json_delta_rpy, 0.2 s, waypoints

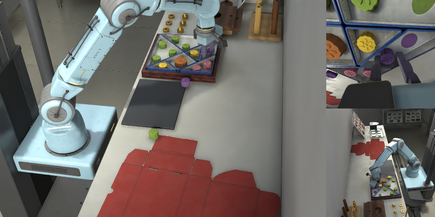R 521 305 37, 0 0 -100, 50 86 0, 33. Camera 694 -1077 942, -19 75 -64, 98 20 -6

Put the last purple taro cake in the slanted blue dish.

{"arm": {"position": {"x": -0.7, "y": -1.9, "z": 11.0}, "rotation": {"roll": 0.0, "pitch": -0.1, "yaw": 0.0}}}
